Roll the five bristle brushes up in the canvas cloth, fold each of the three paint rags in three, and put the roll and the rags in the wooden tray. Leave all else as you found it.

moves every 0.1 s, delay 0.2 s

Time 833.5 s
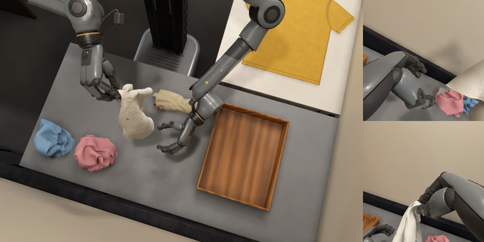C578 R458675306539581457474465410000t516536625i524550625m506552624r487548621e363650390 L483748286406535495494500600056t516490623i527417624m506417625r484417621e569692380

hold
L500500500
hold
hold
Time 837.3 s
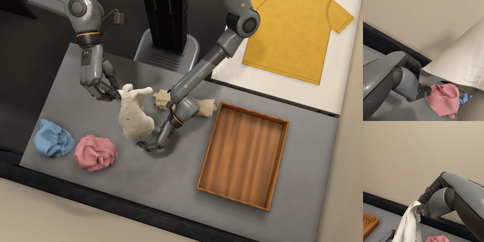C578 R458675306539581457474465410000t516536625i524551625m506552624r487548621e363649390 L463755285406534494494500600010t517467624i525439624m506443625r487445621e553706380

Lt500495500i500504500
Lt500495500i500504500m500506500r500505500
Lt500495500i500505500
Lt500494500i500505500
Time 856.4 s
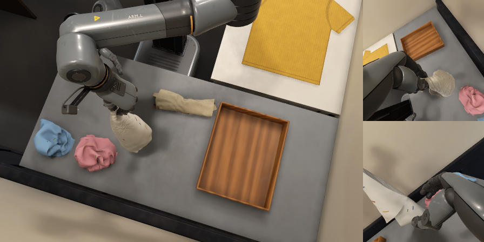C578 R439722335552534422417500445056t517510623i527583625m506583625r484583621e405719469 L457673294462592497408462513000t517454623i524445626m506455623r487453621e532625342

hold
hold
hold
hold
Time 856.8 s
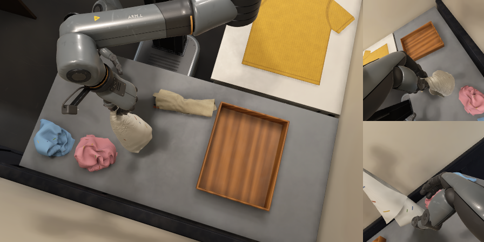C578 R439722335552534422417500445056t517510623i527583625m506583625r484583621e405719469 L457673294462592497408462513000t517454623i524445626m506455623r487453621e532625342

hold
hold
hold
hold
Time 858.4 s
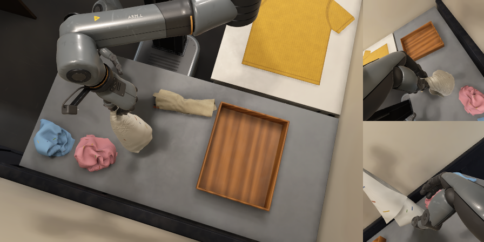C578 R439722335552534422417500445056t517510623i527583625m506583625r484583621e405719469 L457673294462592497408462513000t517454623i524445626m506455623r487453621e532625342

hold
hold
hold
hold
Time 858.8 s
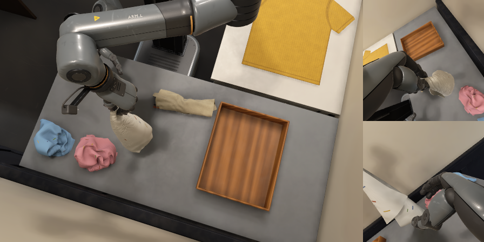C578 R439722335552534422417500445056t517510623i527583625m506583625r484583621e405719469 L457673294462592497408462513000t517454623i524445626m506455623r487453621e532625342

hold
L500500500500500499500e497494501
L500500500500501498500e497491502
L500499501500501497500e496492502
L500499500500501496500e494492502
L499500500500502495500e491493501
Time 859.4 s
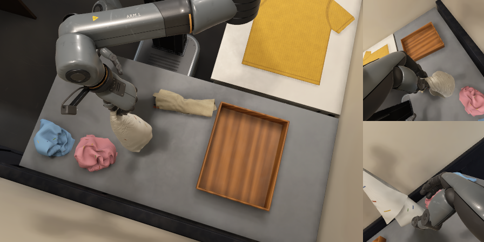C578 R439722335552534422417500445056t517510623i527583625m506583625r484583621e405719469 L457673294463593497408463514000t517454623i524445626m506455623r487453621e531623343

L499499500500503494500
L500500500500503493500e489492501
L500499499500503493500
L500499500500503492500e487492502
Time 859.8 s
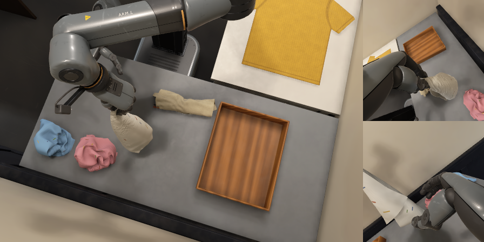C578 R439722336552534422417500445056t517510623i527583625m506583625r484583621e405719469 L457673294470595498406471517000t517454623i524445626m506455623r487453621e527620343

L500500500500503492500
L499499500500503492500e486493502
L499500500500503492500e485491503
L500500500500503492500
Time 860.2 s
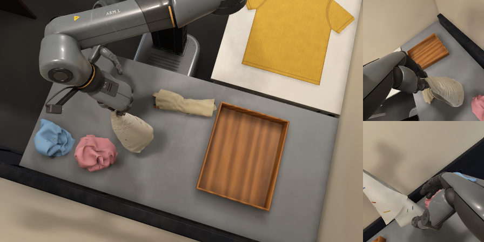C578 R439722336552534422417500445056t517510623i527583625m506583625r484583621e405719469 L458673294481598500404482521000t517454623i524445626m506455623r487453621e522617344

L500499500500504492500e486493503
L500499500500504492500
L499500500500503492500e486495503
L499500499500503492500
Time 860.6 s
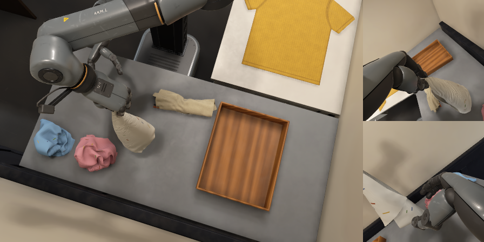C578 R438722336552534422417500445056t517510623i527583625m506583625r484583621e405719469 L458673294492600501404492526000t517454623i524445626m506455623r487453621e516614345

L500499500500503492500e486494504
L500500500500503492500
L500500500499503492500e486495505
L500501500500504492500
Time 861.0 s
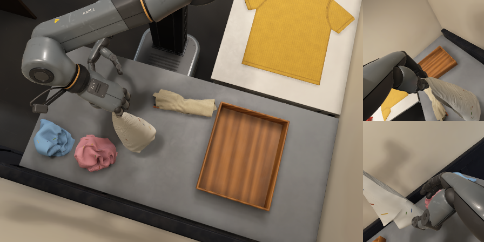C578 R439722335552534422417500445056t517510623i527583625m506583625r484583621e405719469 L458673294506600501405505531000t517454623i524445626m506455623r487453621e510612346

L499499500500504492500e486496505
L500500500500503492500
L499500500500503492500e486496505
L500500500500503493500
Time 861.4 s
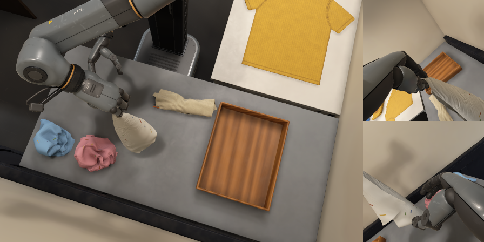C578 R439722336552534422417500445056t517510623i527583625m506583625r484583621e405719469 L459673294518598500408517536000t517454623i524445626m506455623r487453621e504610348

L500499500500503494500e489496505
L500500500500502494500
L500500500500502495500e490497505
hold
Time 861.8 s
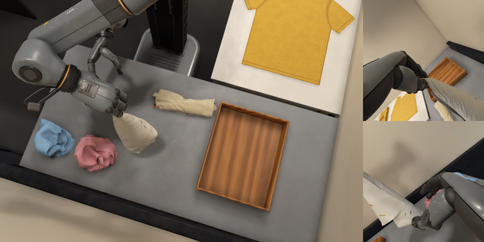C578 R439722335552534422417500445056t517510623i527583625m506583625r484583621e405719469 L459673294528596500412526541000t517454623i524445626m506455623r487453621e499609350

L500500500500501499500e494495505
hold
L500499501
hold
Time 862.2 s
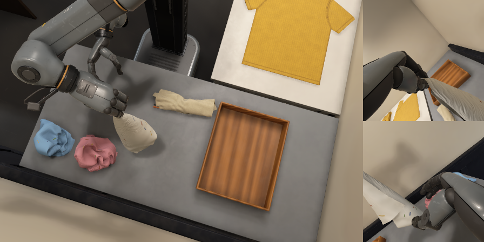C578 R439722335552534422417500445056t517510623i527583625m506583625r484583621e405719469 L459673294533594499415530543000t517454623i524445626m506455623r487453621e495607352

hold
hold
R500500497500498500500t500504500i500498500m500497500r500497500
R499500493500496500500t500510500i499492500m500491500r501492500
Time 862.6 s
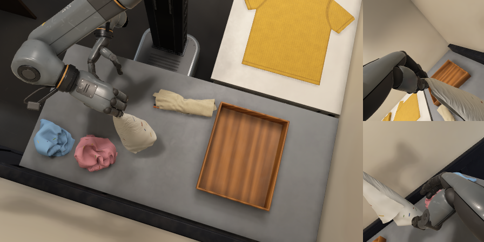C578 R439722335552534422417500445056t517510623i527583625m506583625r484583621e405719469 L459673294533594499415530543000t517454623i524445626m506455623r487453621e495607352

R498501487499493499500t500504500i500495500m500495500r500494500
R498502481499489498500t500508499i500496499m500498499r500495500
R497502476499486498500t500501500i500497500m500497500
R496502473498485498500t500503500i500495500m500495500r500495500
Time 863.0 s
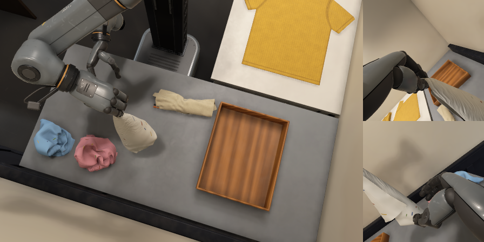C578 R439722331559533426422500438044t517516623i526577625m506577625r485576621e402720466 L459672294533594499415530543000t517454623i524445626m506455623r487453621e495607352

R496502473498484498500t500503500
R497502473498484498500t500504500i500497500m500497500
R498502474499486498500t500505500i500497500
R499502476499487499500t501514498i499492499m500495499
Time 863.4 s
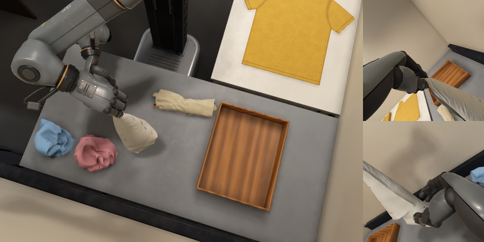C578 R438723320576529441439500421035t517520623i526572625m506573625r485572621e387718452 L459673294533594499415530543000t517454623i524445626m506455623r487453621e495607352

R502502480499490499500t500500501i500499500m500499500
R506502484499493499500t500497501i500502500
R510503489
R512504493
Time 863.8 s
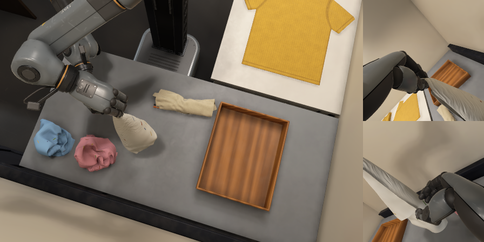C578 R439724311586526455454500411025t517527623i525568624m506570624r485571621e376712438 L459673294533594499415530543000t517454623i524445626m506455623r487453621e495607352

R512503495
R511502496
R507502496
R504502497
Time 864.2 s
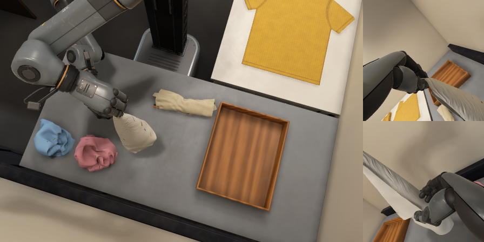C578 R445725308586525457455500411031t517523624i526571625m506571625r485571621e379713433 L459673294533594499415530543000t517454623i524445626m506455623r487453621e495607352

hold
hold
hold
hold
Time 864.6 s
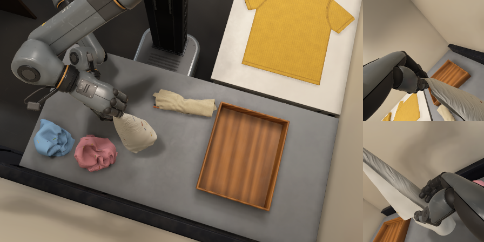C578 R446726306586526456455500411031t517523624i526571625m506571625r485571621e382714431 L459673294533594499415530543000t517454623i524445626m506455623r487453621e495607352

hold
hold
hold
hold
hold
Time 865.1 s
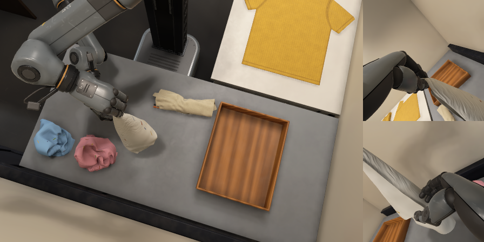C578 R446726307586526456455500411031t517523624i526571625m506571625r485571621e381714431 L459673294533594499415530543000t517454623i524445626m506455623r487453621e495607352

R503501499
R505502498
R508502496
R511503494
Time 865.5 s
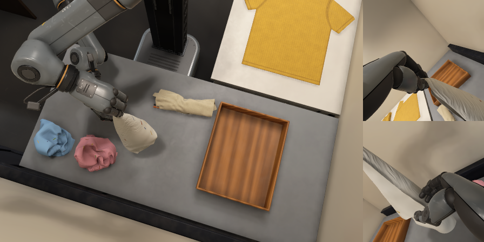C578 R447726306586526456455500411031t517523624i526571625m506571625r485571621e382714431 L459673294533594499415530543000t517454623i524445626m506455623r487453621e495607352

R513504493
R512504493
R509502495
R506502497
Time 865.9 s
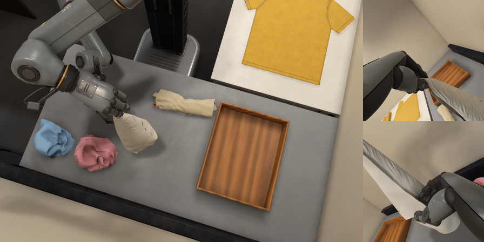C578 R452728304586525456455500411031t517523624i526571625m506571625r485571621e386715429 L459673294533594499415530543000t517454623i524445626m506455623r487453621e495607352

R503501499
hold
hold
hold
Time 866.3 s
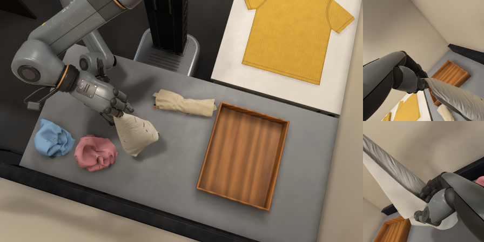C578 R454728302586526456455500411031t517523624i526571625m506571625r485571621e390716427 L459673294533594499415530543000t517454623i524445626m506455623r487453621e495607352

hold
hold
hold
hold
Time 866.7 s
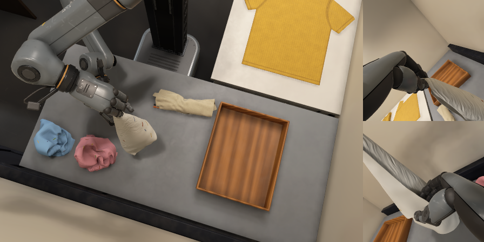C578 R454728302586526456455500411031t517523624i526571625m506571625r485571621e390716427 L459673294533594499415530543000t517454623i524445626m506455623r487453621e495607352

hold
hold
hold
hold
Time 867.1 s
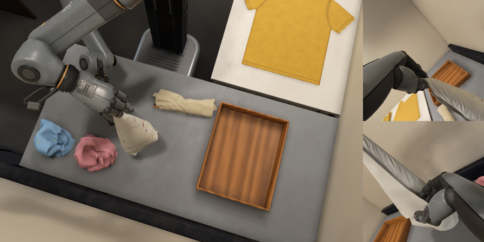C578 R454728302586526456455500411031t517523624i526571625m506571625r485571621e390716427 L459673294533594499415530543000t517454623i524445626m506455623r487453621e495607352

hold
hold
hold
hold
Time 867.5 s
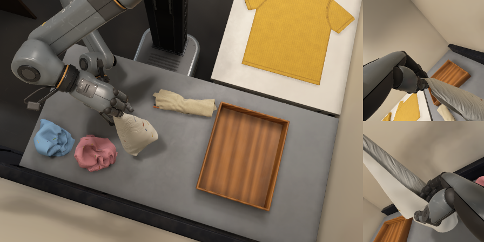C578 R454728302586526456455500411031t517523624i526571625m506571625r485571621e390716427 L459673294533594499415530543000t517454623i524445626m506455623r487453621e495607352

hold
hold
hold
hold
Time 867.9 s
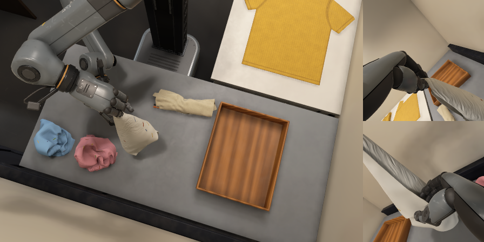C578 R454728302586526456455500411031t517523624i526571625m506571625r485571621e390716427 L459673294533594499415530543000t517454623i524445626m506455623r487453621e495607352

hold
hold
hold
hold
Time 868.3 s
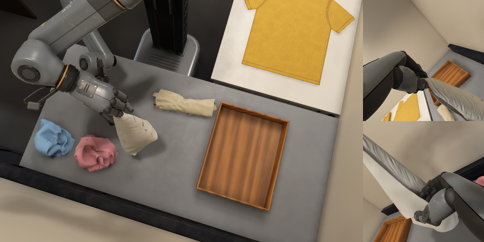C578 R454728302586526456455500411031t517523624i526571625m506571625r485571621e390716427 L459673294533594499415530543000t517454623i524445626m506455623r487453621e495607352

R501500500
R503501499
R504502498
R505502497
R504501497
R503501498
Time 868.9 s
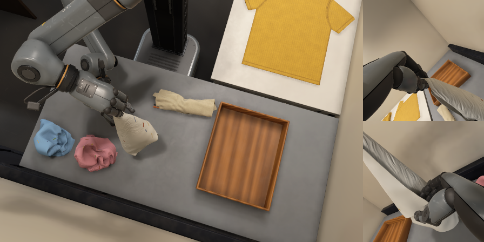C578 R455729302586526456455500411031t517523624i526571625m506571625r485571621e391716427 L459673294533594499415530543000t517454623i524445626m506455623r487453621e495607352

hold
hold
hold
hold
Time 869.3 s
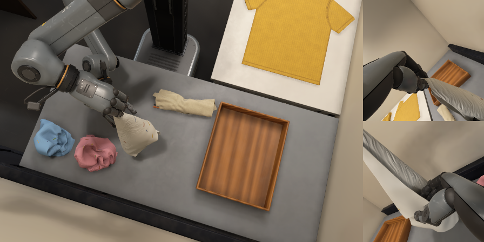C578 R456729301586526456455500411031t517523624i526571625m506571625r485571621e392717426 L459673294533594499415530543000t517454623i524445626m506455623r487453621e495607352

hold
hold
Rt500502500i500499500m500499500r500499500
Rt500506500i500495500m500495500r500495500
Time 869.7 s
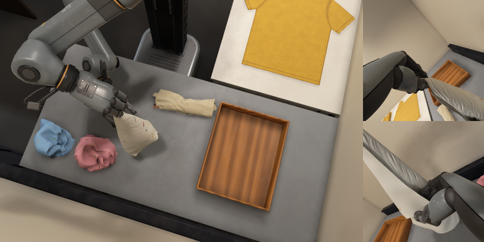C578 R456729301586526456455500411031t517523624i526571625m506571625r485571621e392717426 L459673294533594499415530543000t517454623i524445626m506455623r487453621e495607352

R499500500
Rt500505500i500495500m500495500r500495500
Rt500505500i500495500m500495500r500495500
Rt500505500i500495500m500495500r500495500
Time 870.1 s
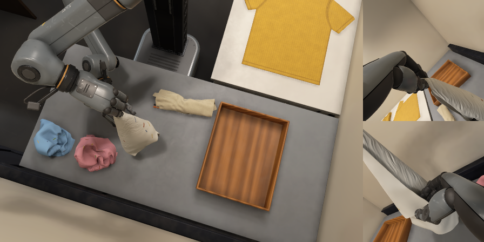C578 R456729301586526456455500411022t517528624i525566625m506566625r486567621e392717426 L459673294533594499415530543000t517454623i524445626m506455623r487453621e495607352

Rt500505500i500495500m500495500r500495500
Rt500505500i500495500m500495500r500495500
Rt500505500i500495500m500495500r500494500
Rt500505500i500495500m500494500r500494500
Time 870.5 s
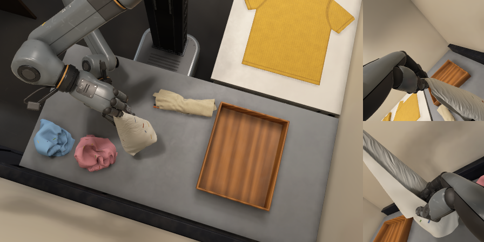C578 R456729301586526456455500411010t517534624i525561625m506560625r486561621e392717426 L459673294533594499415530543000t517454623i524445626m506455623r487453621e495607352

Rt500505500i500495500m500494500r501494500
Rt500506500i499495500m500494500r501494500
Rt500506500i499494500m500494500r501494500
Rt500508499i499493499m500494499r500495499
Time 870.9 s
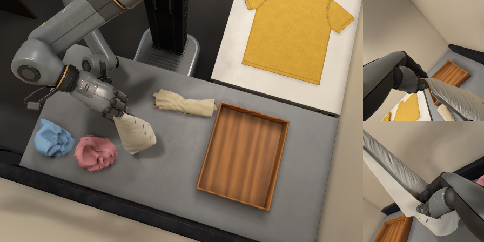C578 R456729301586526456455500411000t517539624i524555625m506554625r487554621e392717426 L459673294533594499415530543000t517454623i524445626m506455623r487453621e495607352

Rt500508498i500495499m500497499
Rt502519494i499489496m500494497
Rt503529488i499484493m500491495
Rt504533486i498481492m500490495
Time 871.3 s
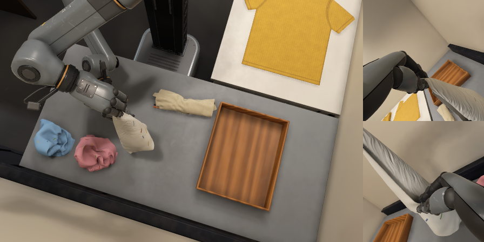C578 R456729301586526456455500411000t516539625i524554626m506551626r487548621e392717426 L459673294533594499415530543000t517454623i524445626m506455623r487453621e495607352

hold
R500500499
R499500498
R499500498
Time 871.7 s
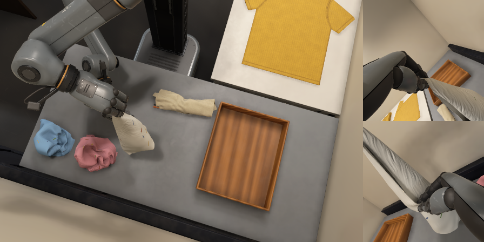C578 R456729301586525456455500411000t515542625i524552625m506551626r487548621e392717426 L459673294533594499415530543000t517454623i524445626m506455623r487453621e495607352

R499500498
R499500498
R499500498
R499500498
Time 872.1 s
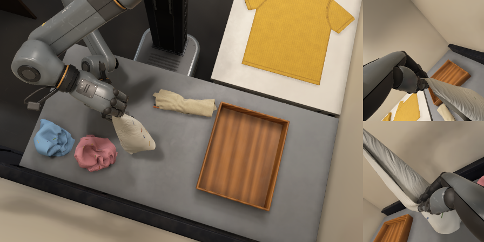C578 R456729300586525456455500411000t515542625i524552625m506551626r487548621e392716425 L459673294533594499415530543000t517454623i524445626m506455623r487453621e495607352

R499500498
hold
R500500499
hold
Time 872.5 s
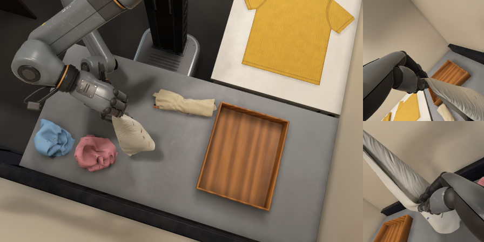C578 R455729299586526456455500411000t515542625i524552625m506551626r487548621e392716424 L459673294533594499415530543000t517454623i524445626m506455623r487453621e495607352

hold
hold
hold
hold
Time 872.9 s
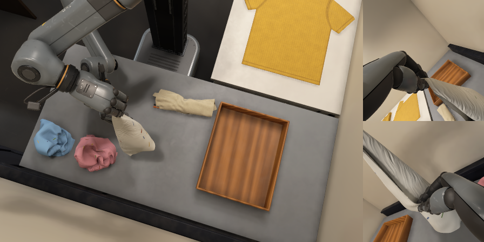C578 R455729299586526456455500411000t515542625i524552625m506551626r487548621e392716424 L459673294533594499415530543000t517454623i524445626m506455623r487453621e495607352

hold
hold
hold
hold
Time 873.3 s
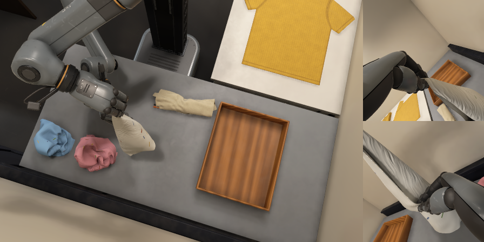C578 R455729299586526456455500411000t515542625i524552625m506551626r487548621e392716424 L459673294533594499415530543000t517454623i524445626m506455623r487453621e495607352

R499499500500499501500 L502500499499501500500
R499497498501499502500 L505501498499503500500e503493503
R498494496501499504500e483489488 L510501497498505501500e510489504
R498491495501499506500 L514501495498506502500e518489502
R497489494501499507500 L518502493497508503500e524489501
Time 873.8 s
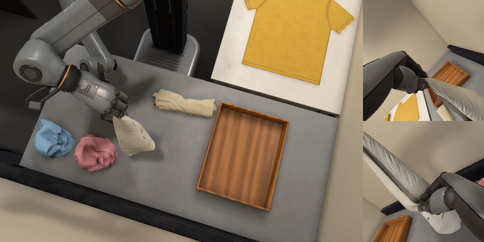C578 R455729298586527457456500410000t515542624i524552625m506551626r487548621e390715423 L460673293533594498416531544000t517454623i524445626m506455623r487453621e496606353

R497488493502499508500 L520503492497510504500
R497487492502499508500 L521504492497510504500
R496487492502499508500 L521504492497510503500
R497487493501498508500 L520504492497510503500
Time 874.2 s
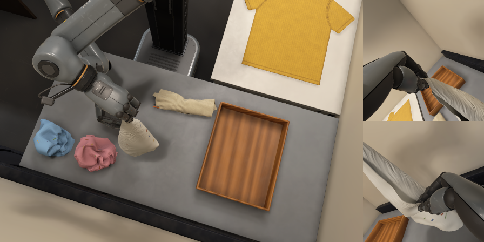C578 R454725296584536459457497410000t515542624i524552625m506551626r487548621e381708416 L467674290528595490420529553000t517454623i524445626m506455624r487453621e506601353

R497487494501498508500 L519503492497510504500e533498501
R498487494502499508500 L519503491497511504500e538504499
R499487494502499509500 L520504490497510504500e540510498
R500487494501499509500 L520504490497510504500e540513498
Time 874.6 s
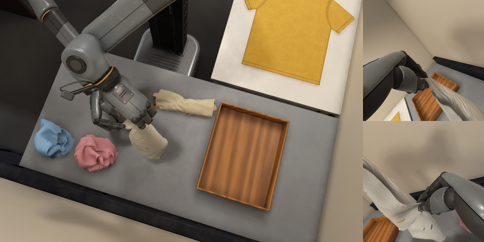C578 R452720293580547462460494409000t515542624i524552625m506551626r487548621e373697407 L475675286521596482428528563000t517454623i524445626m506455624r487453621e519598354

R499487494501499508500 L519504490498510504500e540514501
R499487494502499508500 L518504490498510505500e536512504
R500486495502499508500e495471483 L517505490497510505500e535513506
R500485495501499509500e497472484 L517505491497511504500e535516506
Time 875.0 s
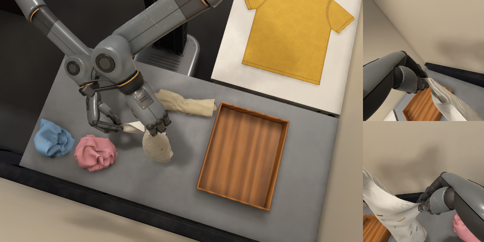C578 R452715291573558464462491408000t515542624i524552625m506551626r487548621e369686400 L484677281512596475437526573000t517454623i524445626m506455624r487453621e537603354

R501486494501500509500e499474485 L517506491498510504500e532516508
R502485493501500508500 L517506490499510505500e530516510
R503484493501499508500 L516507490499511505500e529517511
R503484494501499508500 L516507490498510505500e526515511
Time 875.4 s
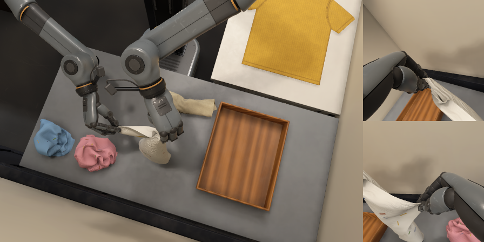C578 R451709288566567466464488407000t515543624i524552625m506551626r487548621e367675394 L491679277501596471447525581000t517454623i524445626m506455624r487453621e551610357

R503484494501500509500 L515507491498510505500
R504484494501500509500 L515507491498510505500
R505483493501499508500 L514508491499510505500
R506483493501499508500 L513508491499510505500
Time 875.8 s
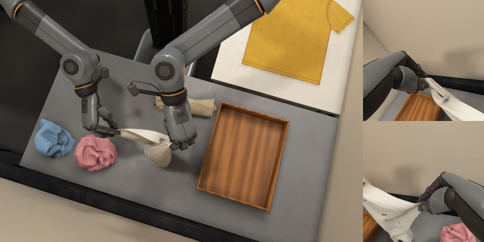C578 R452703285557576467467485407000t515543624i524551625m506551626r487548621e369665388 L497682272490595470459523588000t517454623i524445626m506455624r487453621e562616362

R507483493501500508500 L512508491499510505500
R507482492501500509500 L512508491500510505500
R506483492501500509500 L511508491500510505500
R506485494501500507500 L511508492499509505500
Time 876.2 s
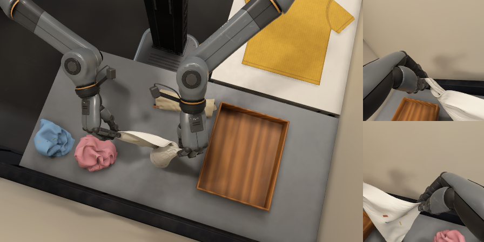C578 R455696282547582469469482406000t515543624i524551625m506551626r487548621e373656383 L503686268478593471471522593000t517454623i524445626m506454624r487453621e569620366

R505487495500500506500 L509506493499508504500
R504490496500500505500e509487494 L506503496500506503500
R502494498500500503500 L504502498500503502500e503505502
R500497499
